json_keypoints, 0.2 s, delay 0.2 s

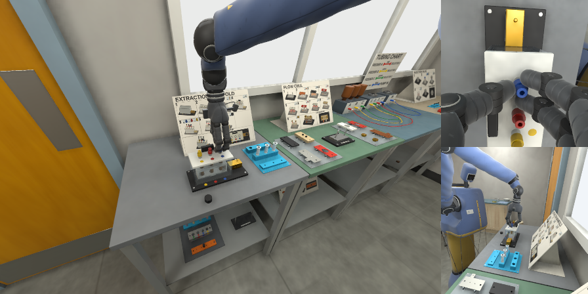R 636 -10 1043, -8 -5 -100, -94 -33 9, 1, tips 0 -10 175, 15 16 177, -15 11 177. Base. Head -1 34. Camera 143 -5 1376, 82 -2 -57, -2 -100 0
{"arm": {"points": [645.2, -4.5, 1162.2, 645.7, -6.8, 1041.8, 625.6, -13.9, 1043.7], "thumb": [0.0, -10.4, 174.9], "index": [15.2, 15.7, 177.4], "middle": [-15.2, 11.4, 177.1]}, "base": [0.0, 0.0, 0.000], "head": [-0.023, 0.599]}

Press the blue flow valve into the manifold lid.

{"arm": {"points": [642.7, -5.1, 1161.6, 642.7, -7.3, 1041.2, 623.9, -13.9, 1043.0], "thumb": [0.0, 3.4, 168.6], "index": [15.2, 1.2, 172.2], "middle": [-15.2, 2.3, 173.3]}, "base": [0.1, 0.1, 0.000], "head": [-0.022, 0.599]}
